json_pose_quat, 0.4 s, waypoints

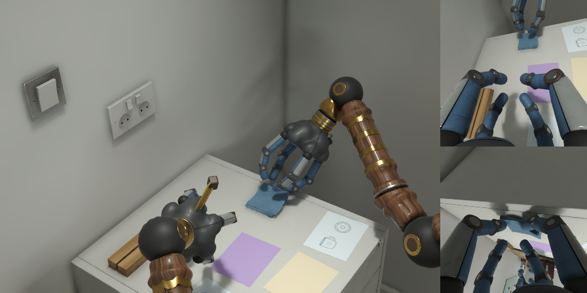R 733 -286 806, 36 56 -75, -65 72 23, 45, tips 0 -32 179, 32 0 178, 0 32 179, -32 0 179. L 719 20 892, 31 -75 -59, -78 -55 30, 42, tips 0 31 179, 31 0 179, 0 -31 179, -31 0 179. Camera 67 759 1775, 52 -64 -57, -80 -60 -5
{"right": {"position": [0.733, -0.286, 0.806], "rotation": [0.276, -0.298, 0.886, 0.224], "gripper": 0.045, "thumb": [0.000, -0.032, 0.179], "index": [0.032, 0.000, 0.178], "middle": [0.000, 0.032, 0.179], "ring": [-0.032, 0.000, 0.179]}, "left": {"position": [0.719, 0.020, 0.892], "rotation": [0.320, 0.820, -0.348, 0.323], "gripper": 0.042, "thumb": [0.000, 0.031, 0.179], "index": [0.031, 0.000, 0.179], "middle": [0.000, -0.031, 0.179], "ring": [-0.031, 0.000, 0.179]}}

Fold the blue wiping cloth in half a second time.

{"right": {"position": [0.731, -0.300, 0.821], "rotation": [0.275, -0.296, 0.886, 0.227], "thumb": [0.000, -0.032, 0.178], "middle": [0.000, 0.032, 0.178], "ring": [-0.032, 0.000, 0.178]}, "left": {"rotation": [0.314, 0.823, -0.347, 0.323], "thumb": [0.000, 0.031, 0.178], "ring": [-0.032, 0.000, 0.179]}}
